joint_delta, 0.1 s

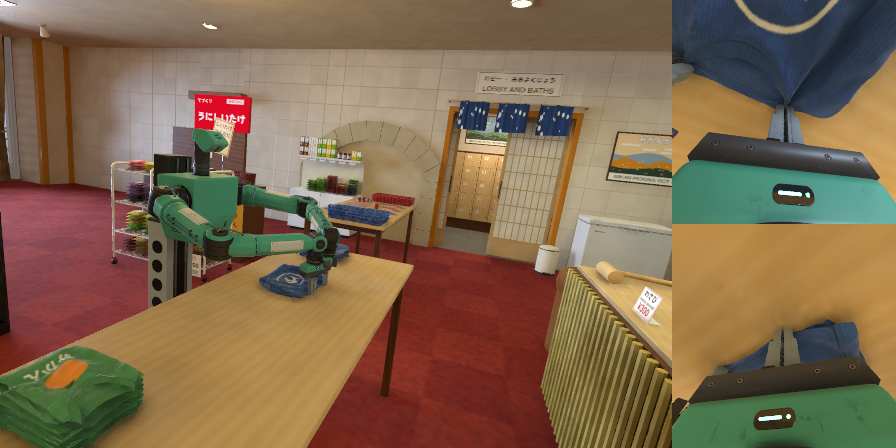R joints 77 20 -79 70 -104 91 73, 705 -102 15, 0 0 -100, -41 -91 0, 3. L joints 87 11 -97 64 90 -82 -113, 709 34 14, 0 1 -100, -26 97 1, 3. Torso joints 547. Base. Camera 1246 -1415 593, -33 92 -20, 93 35 10

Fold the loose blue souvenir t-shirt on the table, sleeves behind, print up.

R502502500504501503503499 L502500501502500497501499 B500500500
